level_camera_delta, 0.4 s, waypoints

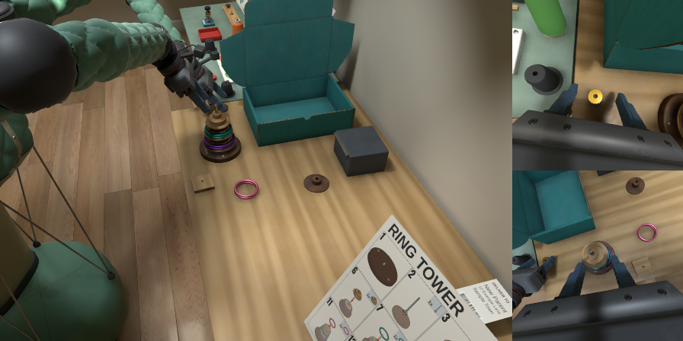R -155 637 967, 49 87 7, 15 0 -99, 48. L -129 780 1186, 58 81 4, 8 0 -100, 70. Base. Camera 816, -2 68 74, 100 2 0

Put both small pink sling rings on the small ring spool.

R518527433500500501500 L501500500 B500500500
